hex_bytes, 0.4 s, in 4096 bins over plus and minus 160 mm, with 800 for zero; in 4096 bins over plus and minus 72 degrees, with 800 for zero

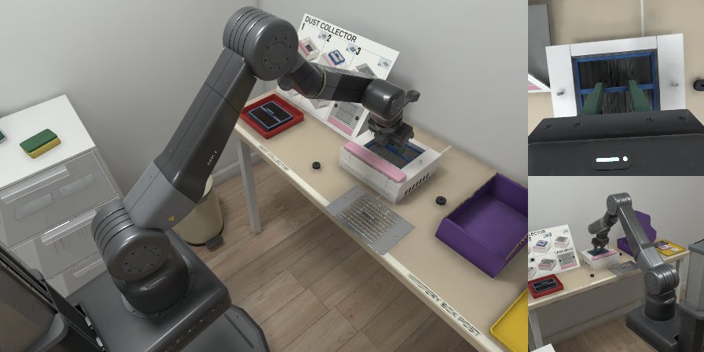R 324 683 753, 34 91 25, 61 -1 -79, 39. Camera 765, -5 72 70, 100 7 0

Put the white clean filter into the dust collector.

7DF800845800800800BBF
